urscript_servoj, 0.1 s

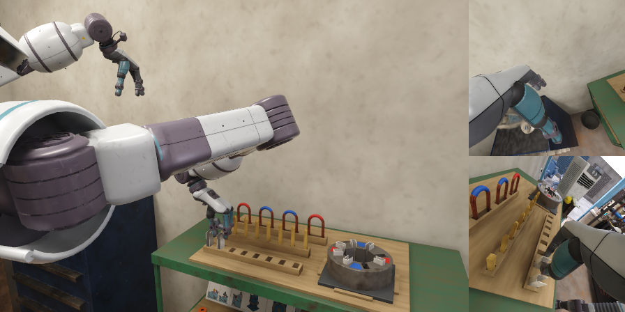R joints -66 147 60 99 87 -101 171, 653 -226 91, 0 0 -100, -29 -96 0, 9, tips 21 37 153, 23 79 155, 8 55 93. L joints 129 41 -80 88 -100 90 -134, 772 180 590, 0 0 -100, -100 0 0, 119, tips 21 14 152, 30 -130 154, 6 -130 154. Torso joints 528. Base. Camera -310 -597 582, 93 30 -20, 30 -95 -3
servoj([-1.1528, 2.5618, 1.0545, 1.7257, 1.5161, -1.7604, 2.9799]) # right
rq_move(236) # right
set_thumb([0.021, 0.037, 0.153]) # right
set_index([0.023, 0.079, 0.155]) # right
set_middle([0.008, 0.055, 0.093]) # right
servoj([2.2521, 0.7080, -1.4045, 1.5319, -1.7522, 1.5739, -2.3325]) # left
rq_move(0) # left
set_thumb([0.021, 0.014, 0.152]) # left
set_index([0.030, -0.130, 0.154]) # left
set_middle([0.006, -0.130, 0.154]) # left
set_torso([0.528])
set_base([0.000, 0.000, 0.0000])

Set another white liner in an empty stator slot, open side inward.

servoj([-1.1593, 2.5617, 1.0555, 1.7260, 1.5102, -1.7574, 2.9836]) # right
rq_move(247) # right
set_thumb([0.022, 0.040, 0.153]) # right
set_index([0.024, 0.074, 0.155]) # right
servoj([2.2502, 0.7092, -1.4050, 1.5332, -1.7520, 1.5726, -2.3321]) # left
set_torso([0.529])
set_base([0.000, 0.000, -0.0001])
